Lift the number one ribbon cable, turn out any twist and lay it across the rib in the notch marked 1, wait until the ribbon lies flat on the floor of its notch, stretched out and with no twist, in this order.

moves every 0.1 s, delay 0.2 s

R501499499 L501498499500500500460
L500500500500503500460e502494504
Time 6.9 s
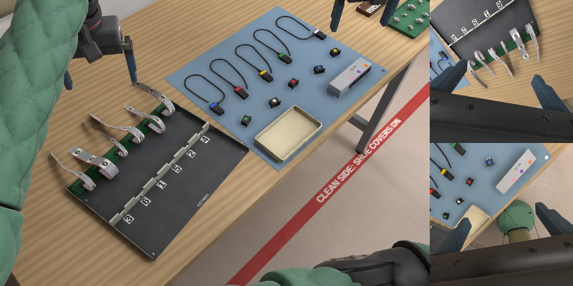C555 R582644437500600500599500515110e706608428 L445633383500600500401500485110e435609261

L498503502500508500460e505487503
R502498499 L495506504500514500460e502492506
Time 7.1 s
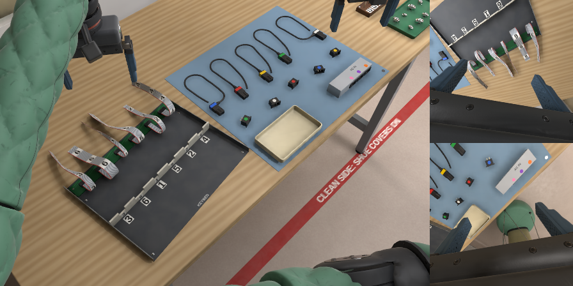C555 R582644437500600500599500515110e706608428 L445633383500600500401500485110e435609261

L492509506500520500462e495505511
L489513508500526500500e491514514
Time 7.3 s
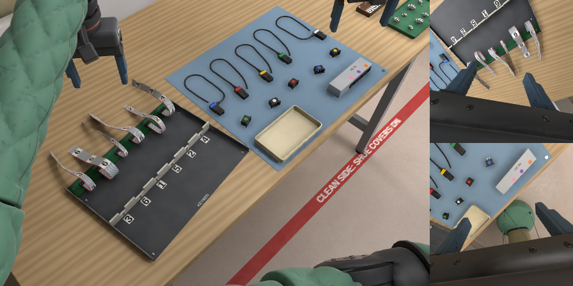C555 R581644437500600500599500515110e706609429 L444634384500600500400500493068e437607260

L487516510500532500500e495505513
L486519511500535500500e494507514
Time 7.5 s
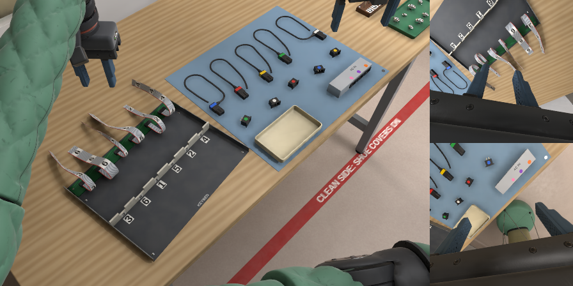C555 R582644437500600500599500515110e706609428 L441637386500600500401500515040e435609263

L487518511501536501500e490516516
L487520510501537501500e487525517
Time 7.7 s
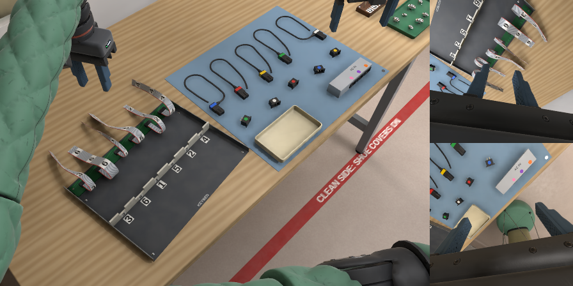C555 R581644437501600500599500515110e706609429 L439641388501600499406501533040e435610263

L487520510500537500500
L488520510500536500500
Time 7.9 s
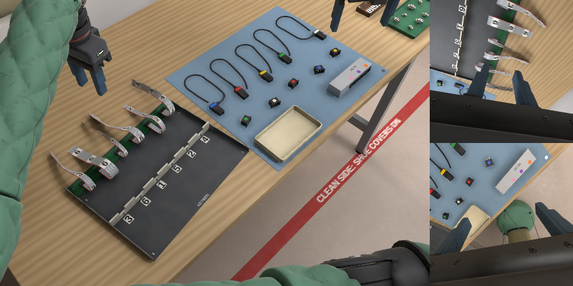C555 R582644437500600500599500515110e706608428 L436645391500600500418500557040e433613266

L489521509500536500500
L489520509501536501500
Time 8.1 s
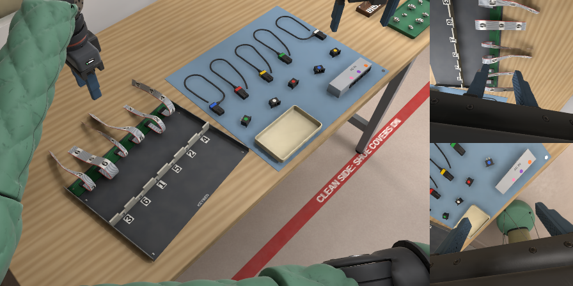C555 R582644437500600500599500515110e706608428 L433650393501600500436501577040e430619268

L489521508501536501500
L489521508500536500500
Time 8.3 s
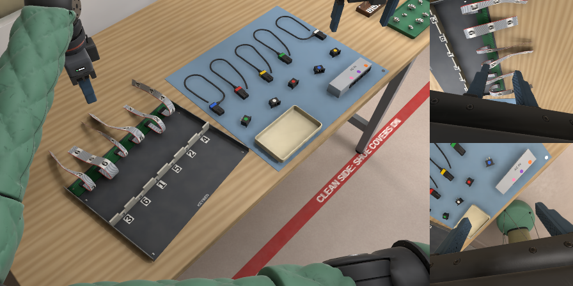C555 R582644437500600500599500515110e706608428 L430655395500600500459501591040e428624271

L490522508500537500500
L491523508500536500500
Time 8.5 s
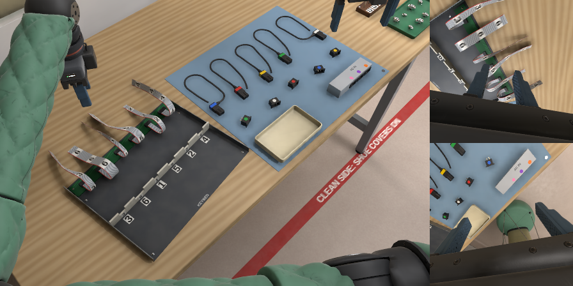C555 R582644437500600500599500515110e706608428 L428659397500600500484500599040e427629273

L491523507500536500500
L492520505500533501500
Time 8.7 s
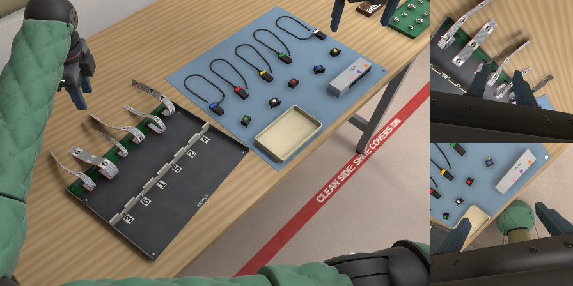C555 R582644437500600500599500515110e706608428 L425665399500600500511500599040e426632275

L494517504501528501500
L496513503501522500500
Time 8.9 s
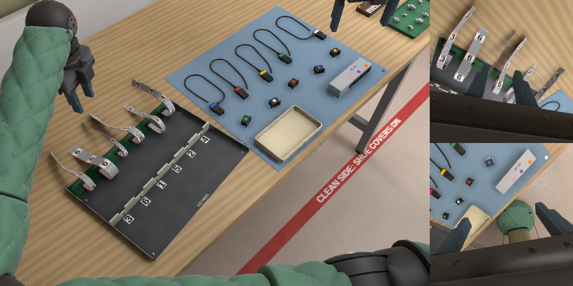C555 R582644437500600500599500515110e706608428 L423670401500600499537501593040e425634276

L497509501500516500500
L499505500500510500500
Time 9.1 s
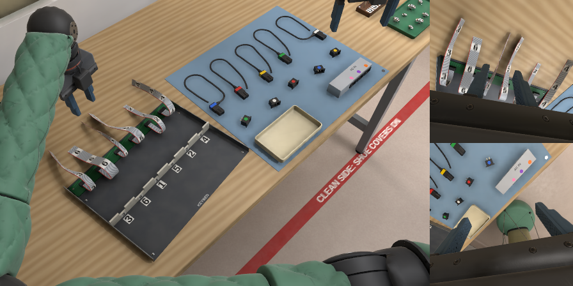C555 R582644437500600500599500515110e706608428 L422674402500600500554500584040e424637277

hold
hold
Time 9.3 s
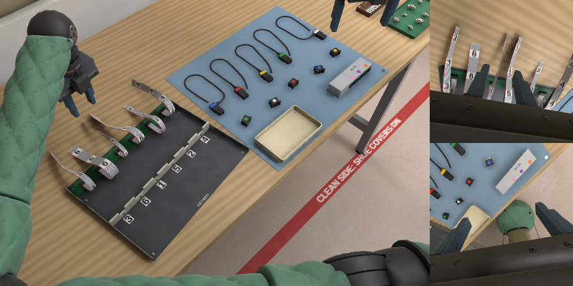C555 R582644437500600500599500515110e707608428 L421676403500600500562500578040e424638277

hold
hold
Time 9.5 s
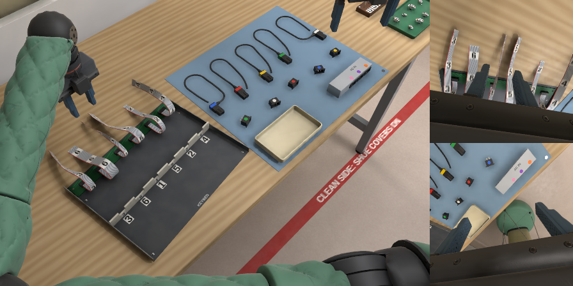C555 R582644437500600500599500515110e707608428 L421676403500600500564500577040e424638278

hold
L502497496
L502496496
hold
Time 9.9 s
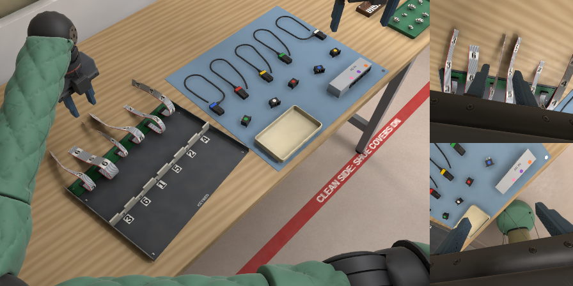C555 R582644437500600500599500515110e707608428 L421676403500600500564500577040e424638278

hold
L500499498500500500479
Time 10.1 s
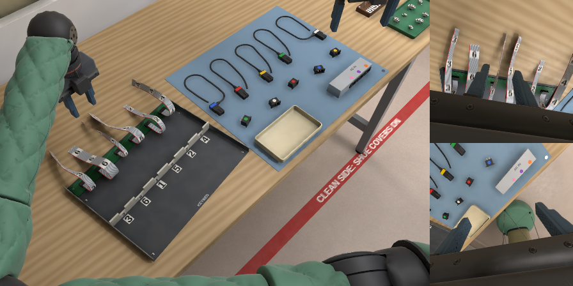C555 R582644437500600500599500515110e706608428 L421676403500600500564500577040e424639277

L495504502
L490512505
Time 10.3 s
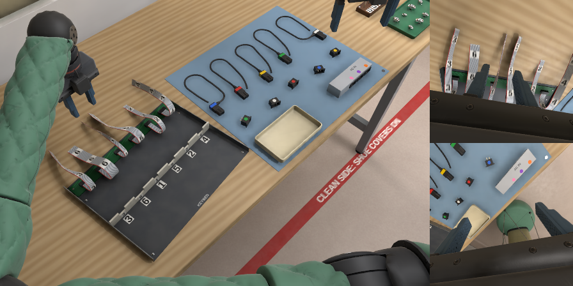C555 R582644437500600500599500515110e706608428 L421676403500600500564500577040e424639277

L487523507500501500500
L488532507
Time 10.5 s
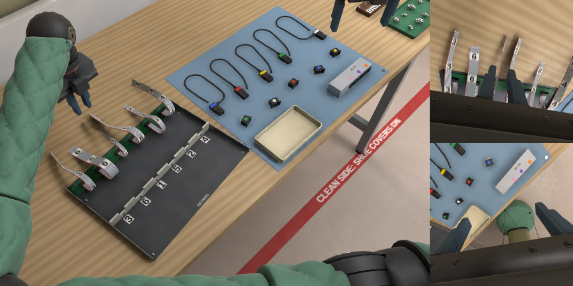C555 R582644437500600500599500515110e707608428 L419677404500600500564500577019e424638278

L493533504
L498528501
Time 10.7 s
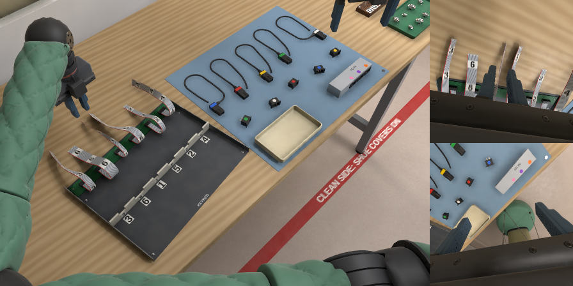C555 R582644437500600500599500515110e706608428 L416683406500600500564500577019e424637279

L500522499
L501518498
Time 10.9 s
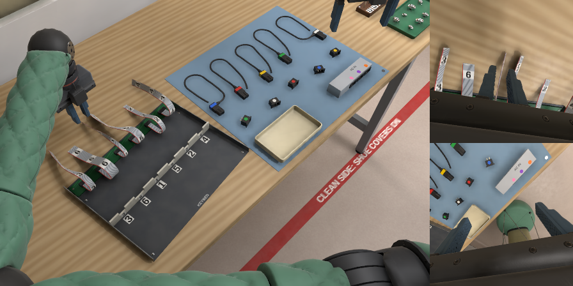C555 R582644437500600500599500515110e706608428 L415691407500600499564500577019e424639280

L502512498
L502509498
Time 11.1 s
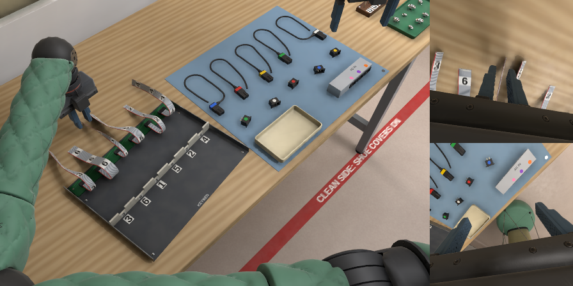C555 R582644437500600500599500515110e707608428 L415695407500600500564500577019e423641280

L501503498
hold
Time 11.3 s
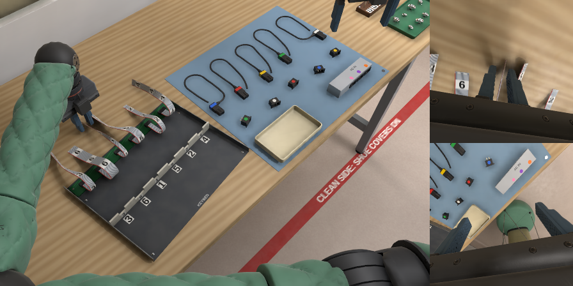C555 R582644437500600500599500515110e707608428 L415699407500600500564500577019e423643280

L501498498
hold
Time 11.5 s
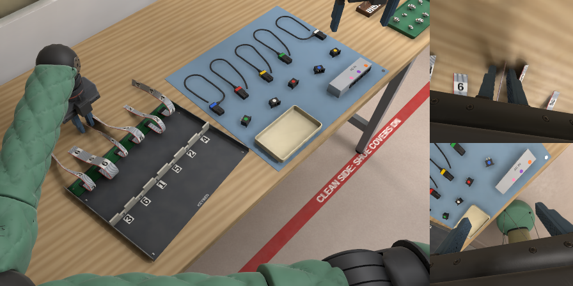C555 R582644437500600500599500515110e707608428 L415699407500600500564500577019e423643280

L501498498500500500481
hold
hold
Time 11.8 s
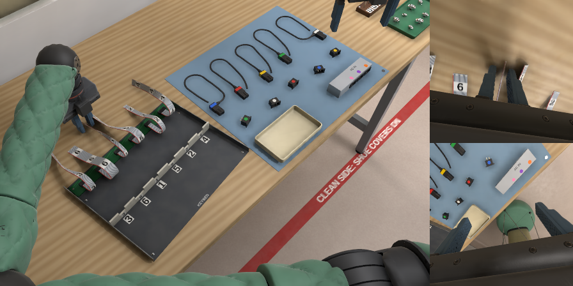C555 R582644437500600500599500515110e707608428 L415699407500600500564500577019e423643280

hold
L501497497500500501500
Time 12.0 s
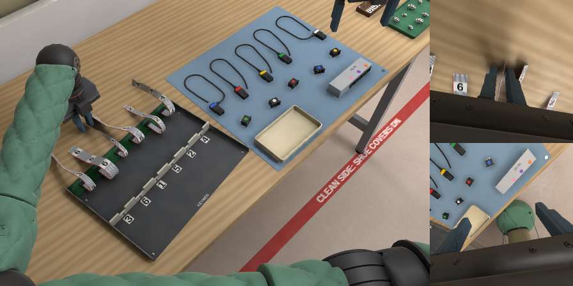C555 R582644437500600500599500515110e707608428 L415699407500600500564500576002e423643280

L501493496500497502500
L502488494500493504500
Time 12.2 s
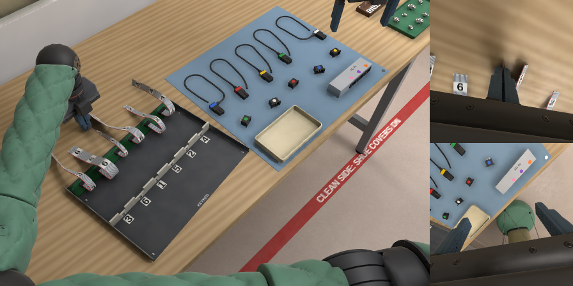C555 R582644437500600500599500515110e707608428 L415699407500600500564500576002e423643280

L504482492500489506500
L505477489500485507500
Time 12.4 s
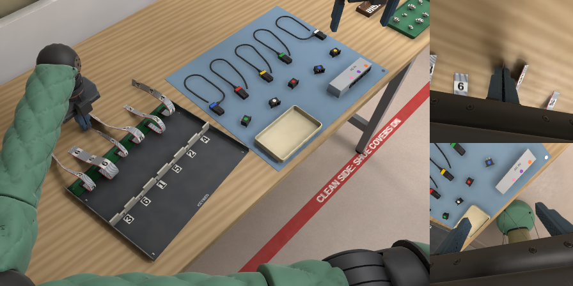C555 R582644437500600500599500515110e707608428 L415699407499600500563501578002e423643280

L506471487500481509500
L507467484499478511500
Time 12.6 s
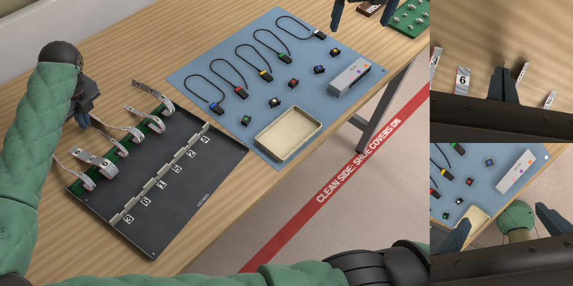C555 R582644437500600500599500515110e707608428 L416696406495600500557503582002e423643279

L508464482499476512500
L510464481500476512500
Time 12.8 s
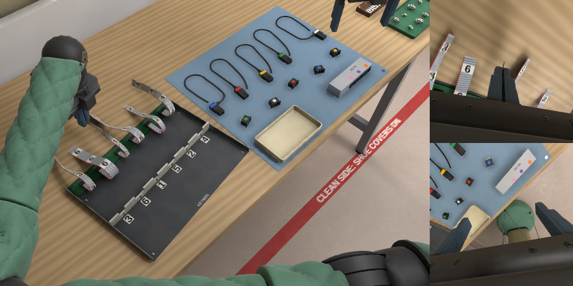C555 R582644437500600500599500515110e707608428 L417688403487599498542507591002e424640277

L512466480500476511500e511455499
L513467479499476511500e517438499
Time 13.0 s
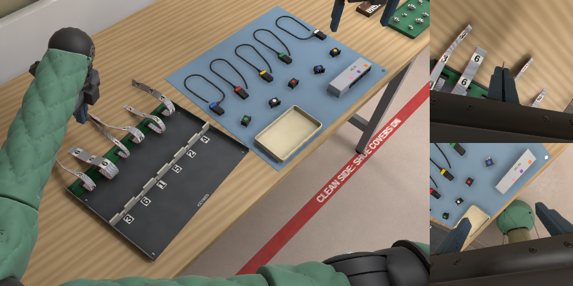C555 R582644437500600500599500515110e707608428 L418683400481598496528510595002e424637276

L515468478499476512500e519440500
L517471477500477512500e521444501
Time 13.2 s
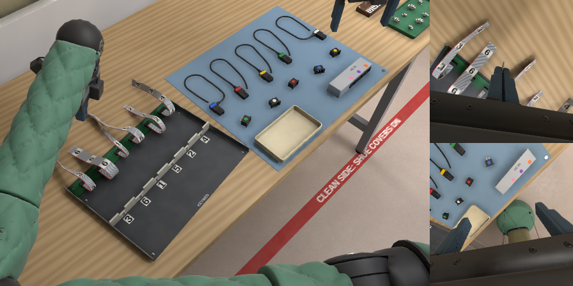C555 R582644437501600500599500515110e706608428 L421674395472596490505512599002e428622274

L517475476500477511500e526440502
L518476475500476511500e532435506
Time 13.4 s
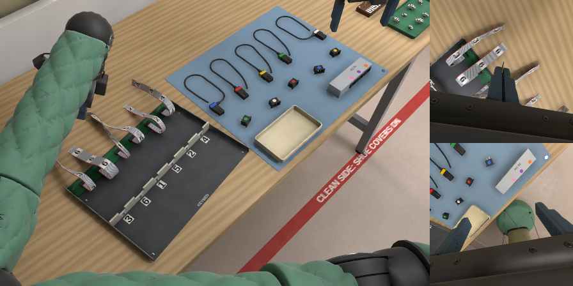C555 R582644437500600500599500515110e706609428 L424668391466593485487511599002e433610273

L521480475499476511500e533440510
L523481475499476511500e530451511
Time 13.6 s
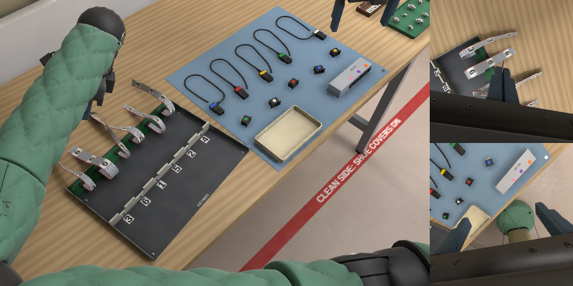C555 R582644437500600500599500515110e706608428 L427664387462590480474510596002e436603272

L524485475499476511500
L523490475498476511500
